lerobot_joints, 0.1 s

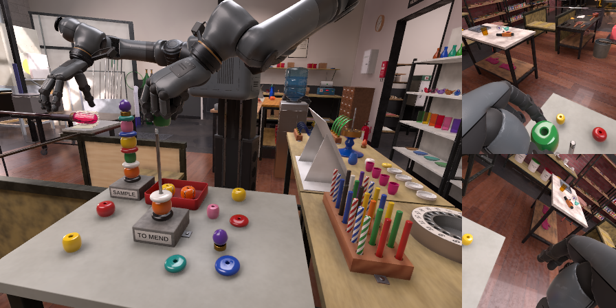R joints 49 87 -43 111 -109 63 -138, 552 -249 308, 0 0 -100, 100 0 0, 96, tips 17 -13 122, 29 106 123, 6 107 125, -18 107 121. L joints 103 74 -120 90 -24 33 164, 609 144 319, -25 -43 -87, -93 35 9, 18, tips 16 -23 124, 26 -70 125, 6 -45 64, -14 -42 56. Torso joints 789. Camera 1005 491 401, -86 -40 -31, -43 90 3
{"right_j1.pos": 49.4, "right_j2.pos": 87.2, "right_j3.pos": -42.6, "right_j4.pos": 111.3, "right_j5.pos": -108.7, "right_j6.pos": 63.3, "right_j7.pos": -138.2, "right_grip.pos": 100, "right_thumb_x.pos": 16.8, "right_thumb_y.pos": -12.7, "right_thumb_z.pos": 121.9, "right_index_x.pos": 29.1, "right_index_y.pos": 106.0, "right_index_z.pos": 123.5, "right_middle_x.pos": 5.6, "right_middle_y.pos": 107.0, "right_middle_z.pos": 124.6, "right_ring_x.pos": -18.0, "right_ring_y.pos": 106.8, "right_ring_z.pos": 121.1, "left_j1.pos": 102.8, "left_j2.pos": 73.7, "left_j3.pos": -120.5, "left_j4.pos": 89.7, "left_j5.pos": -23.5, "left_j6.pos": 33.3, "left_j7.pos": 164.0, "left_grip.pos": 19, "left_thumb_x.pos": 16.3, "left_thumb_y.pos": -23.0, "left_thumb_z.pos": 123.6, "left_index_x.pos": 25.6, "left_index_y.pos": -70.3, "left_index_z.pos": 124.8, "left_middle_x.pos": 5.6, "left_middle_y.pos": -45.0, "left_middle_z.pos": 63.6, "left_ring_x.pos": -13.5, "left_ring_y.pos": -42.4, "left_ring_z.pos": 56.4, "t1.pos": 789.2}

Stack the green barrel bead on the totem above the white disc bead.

{"right_j1.pos": 49.3, "right_j2.pos": 87.3, "right_j3.pos": -42.6, "right_j4.pos": 111.3, "right_j5.pos": -108.6, "right_j6.pos": 63.2, "right_j7.pos": -138.2, "right_grip.pos": 100, "right_thumb_x.pos": 16.8, "right_thumb_y.pos": -12.7, "right_thumb_z.pos": 121.9, "right_index_x.pos": 29.1, "right_index_y.pos": 105.9, "right_index_z.pos": 123.5, "right_middle_x.pos": 5.6, "right_middle_y.pos": 107.0, "right_middle_z.pos": 124.6, "right_ring_x.pos": -18.0, "right_ring_y.pos": 106.8, "right_ring_z.pos": 121.1, "left_j1.pos": 104.0, "left_j2.pos": 73.4, "left_j3.pos": -121.2, "left_j4.pos": 92.2, "left_j5.pos": -24.7, "left_j6.pos": 31.2, "left_j7.pos": 166.2, "left_grip.pos": 3, "left_thumb_x.pos": 20.2, "left_thumb_y.pos": -42.3, "left_thumb_z.pos": 119.1, "left_index_x.pos": 23.7, "left_index_y.pos": -51.4, "left_index_z.pos": 119.5, "left_middle_x.pos": 5.6, "left_middle_y.pos": -44.5, "left_middle_z.pos": 63.9, "left_ring_x.pos": -13.3, "left_ring_y.pos": -41.7, "left_ring_z.pos": 57.1, "t1.pos": 789.3}
